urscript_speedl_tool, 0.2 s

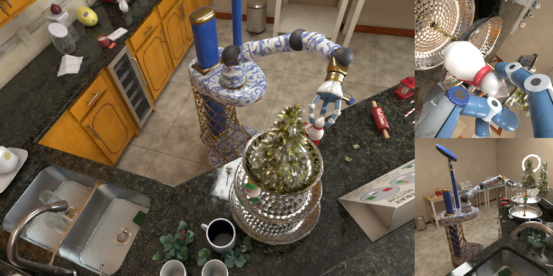R 312 767 587, -40 42 -81, -19 -91 -38, 36, tips 0 28 102, 23 11 151, -23 11 150. Base. Camera 1110, -9 81 58, 99 12 0

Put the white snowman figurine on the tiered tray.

speedl(in_tool([-0.043, 0.049, 0.084, -0.17, 0.05, 0.02]), a=5)
rq_move(217)
set_thumb([0.000, 0.000, 0.000])
set_index([0.000, 0.000, 0.000])
set_middle([0.000, 0.000, 0.000])
set_base([0.000, 0.000, 0.00])
